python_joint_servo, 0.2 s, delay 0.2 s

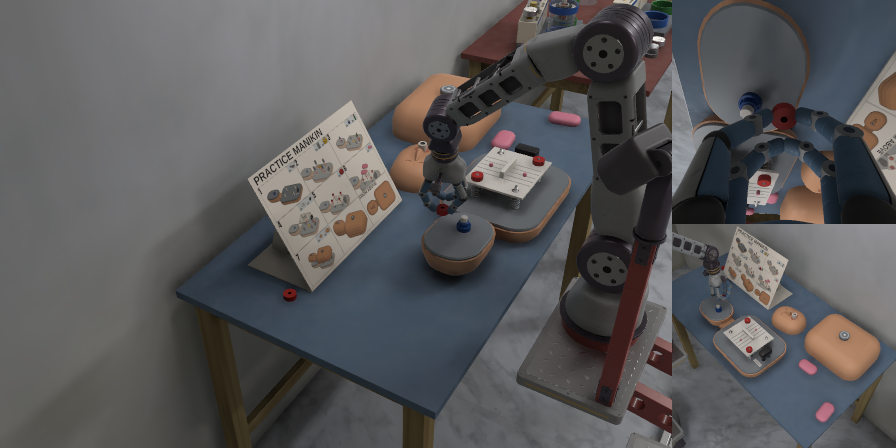R joints 1 6 126 -16 45 -5, 714 -54 140, 6 -19 -98, 97 26 0, 22, tips 18 -18 146, 18 19 147, -18 5 142, -18 -5 142. Torso joints 311. Base. Camera 129 1196 1108, 47 -65 -60, -83 -55 -5
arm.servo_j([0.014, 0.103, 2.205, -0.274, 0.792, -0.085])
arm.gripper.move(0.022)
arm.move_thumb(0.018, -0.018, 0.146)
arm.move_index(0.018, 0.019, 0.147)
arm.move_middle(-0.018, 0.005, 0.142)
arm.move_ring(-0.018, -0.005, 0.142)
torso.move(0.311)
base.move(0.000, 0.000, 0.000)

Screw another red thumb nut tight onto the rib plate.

arm.servo_j([0.280, 0.075, 2.201, -0.160, 0.689, -0.968])
arm.gripper.move(0.007)
arm.move_thumb(0.018, 0.006, 0.135)
arm.move_index(0.018, -0.015, 0.129)
arm.move_middle(-0.018, -0.013, 0.132)
arm.move_ring(-0.018, 0.012, 0.132)
